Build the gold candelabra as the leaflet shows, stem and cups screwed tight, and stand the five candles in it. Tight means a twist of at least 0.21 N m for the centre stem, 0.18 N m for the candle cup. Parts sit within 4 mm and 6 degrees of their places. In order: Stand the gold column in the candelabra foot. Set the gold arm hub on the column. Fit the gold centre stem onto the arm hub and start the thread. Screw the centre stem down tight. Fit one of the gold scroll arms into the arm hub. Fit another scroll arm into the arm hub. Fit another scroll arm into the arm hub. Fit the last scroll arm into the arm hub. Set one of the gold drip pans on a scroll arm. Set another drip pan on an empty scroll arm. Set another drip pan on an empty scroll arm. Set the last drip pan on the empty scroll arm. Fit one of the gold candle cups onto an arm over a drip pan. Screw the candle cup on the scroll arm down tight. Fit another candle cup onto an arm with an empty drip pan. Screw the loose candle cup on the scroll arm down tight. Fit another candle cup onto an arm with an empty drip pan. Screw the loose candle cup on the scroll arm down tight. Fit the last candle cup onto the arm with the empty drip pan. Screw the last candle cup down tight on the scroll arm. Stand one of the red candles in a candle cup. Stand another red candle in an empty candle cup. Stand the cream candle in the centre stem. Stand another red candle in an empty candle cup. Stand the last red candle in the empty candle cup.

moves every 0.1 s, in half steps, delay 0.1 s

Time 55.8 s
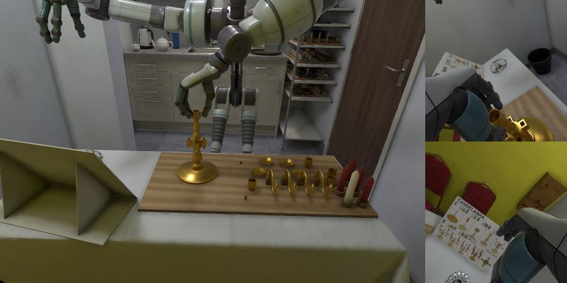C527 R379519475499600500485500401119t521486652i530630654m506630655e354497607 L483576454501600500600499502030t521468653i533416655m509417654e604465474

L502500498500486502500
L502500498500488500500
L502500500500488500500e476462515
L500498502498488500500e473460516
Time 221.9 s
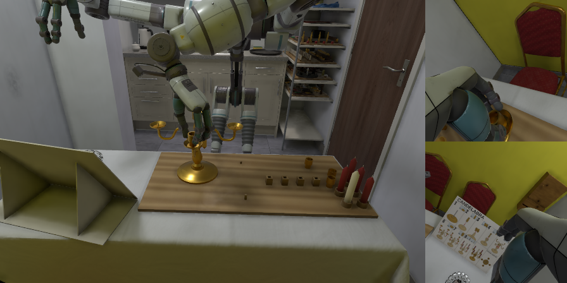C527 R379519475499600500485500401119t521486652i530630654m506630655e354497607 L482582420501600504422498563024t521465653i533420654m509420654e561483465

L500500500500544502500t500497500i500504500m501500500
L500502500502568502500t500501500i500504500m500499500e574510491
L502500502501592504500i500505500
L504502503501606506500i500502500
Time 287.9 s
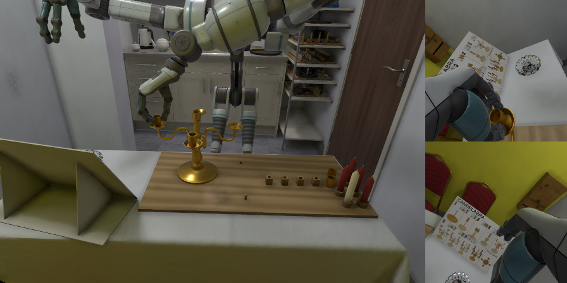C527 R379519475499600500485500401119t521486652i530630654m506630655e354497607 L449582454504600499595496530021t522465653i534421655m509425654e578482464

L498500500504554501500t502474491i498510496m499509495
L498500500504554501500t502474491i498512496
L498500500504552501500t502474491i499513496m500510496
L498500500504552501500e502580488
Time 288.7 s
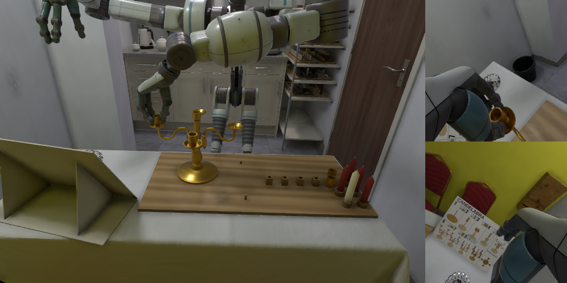C527 R379519475499600500485500401119t521486652i530630654m506630655e354497607 L449582454503600500589497454017t523461652i534420654m509426654e579510460

L496502501502552498500
L498502502502552498500t501476492i497515495m499509496
L500502502503552496500i497517495m499505498e445524502
L500502500503554496500
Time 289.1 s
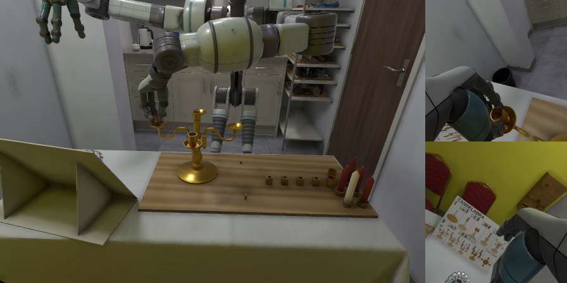C527 R379519475499600500485500401119t521486652i530630654m506630655e354497607 L449582454502600500570498429013t522458652i534419654m508431652e570517460

L500502500502550498500
L500502500500538498500i497520494
L500502500500526498500e467498503
L502500500500496500500t499477492m500502500
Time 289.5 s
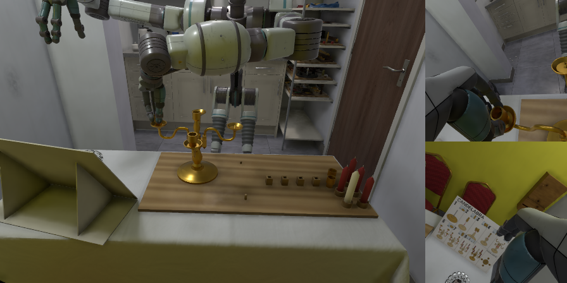C527 R379519475499600500485500401119t521486652i530630654m506630655e354497607 L449582455502600501549500413012t524458652i533418655m508433651e562519461

hold
hold
hold
hold
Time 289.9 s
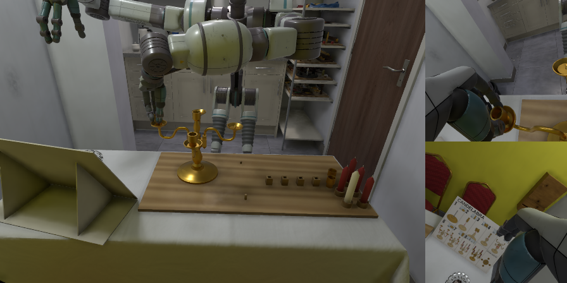C527 R379519475499600500485500401119t521486652i530630654m506630655e354497607 L449581455502600501554500416012t523457652i533418655m508432652e564519461

Lt499483494i498516495m500501499
Lt499494498i500506499m500501500
Lt500501500i500499500m500499500
hold
L500502498500500500500i500499500m500499500
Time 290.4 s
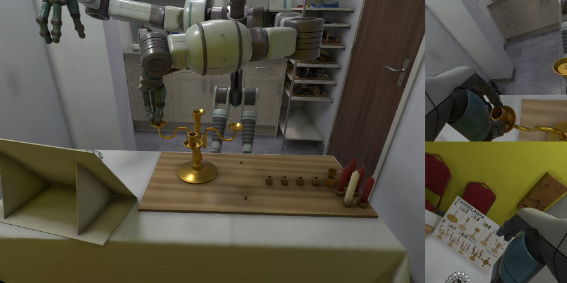C527 R379519475499600500485500401119t521486652i530630654m506630655e354497607 L449581455502600501554500416015t523459652i534416655m508432652e564519461

Lt500501500m500498500
Lt500503500i500498500m500496501
Lt499507500i500495499m500489501
Lt499506501m501484502
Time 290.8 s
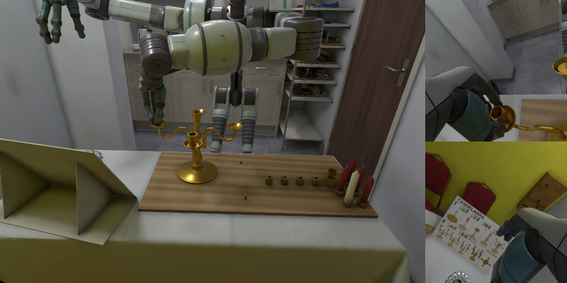C527 R379519475499600500485500401119t521486652i530630654m506630655e354497607 L449582454502600501554500416022t522462652i534413655m508427653e564519461

Lt499505501i500499500m501485502
Li500502500m501493501
L498498502i500504500m500501500
Lm500503500
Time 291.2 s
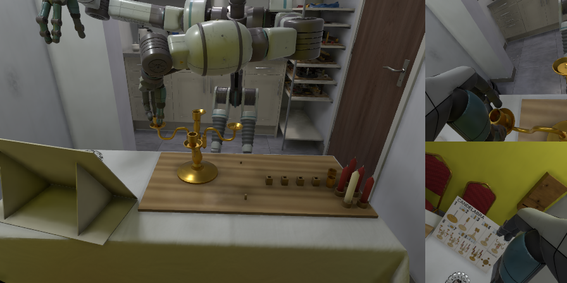C527 R379519475499600500485500401119t521486652i530630654m506630655e354497607 L449582454502600501554500416033t521467653i534413655m509414654e564519461

Li500503500
Li500503500
Li500502500
hold
Lt500497500i500503500m500503500
L500500500500502500500t500495500i500505500m500504500
L500500500500504500500i500505500m500505500
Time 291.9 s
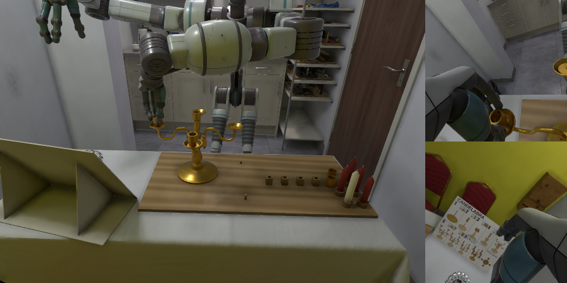C527 R379519475499600500485500401119t521486652i530630654m506630655e354497607 L449581455502600501554500416027t521466653i534418655m509418654e564519461

L500500502500506500500t500495500i500505500m500505500
L500502500500510500500t500501500i500500499m500505500
L500502500500518500500i500500499m500505500
L498500500500526500500m500505500
